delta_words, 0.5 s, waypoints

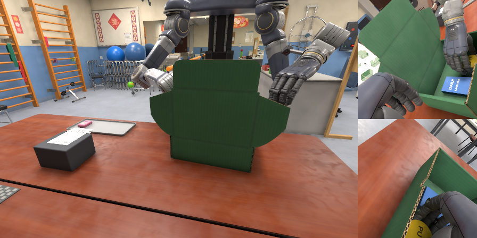R 81 317 565, 0 100 0, 95 0 -32, 51, tips 16 12 124, 21 79 125, 3 78 125, -13 73 122, -27 75 109. L 313 160 513, -16 98 -8, 88 18 44, 42, tips 15 -18 125, 21 -75 125, 3 -75 125, -13 -76 122, -28 -78 110. Base. Camera 1052, -1 38 93, 100 2 0

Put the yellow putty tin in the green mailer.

R down 2 away 1 tipaway 0 open 7t500496500i500504500m500504500r500504500l500504500 L right 0 open 1t500500499i500500500m500500500r500500500l500500500 B500500500
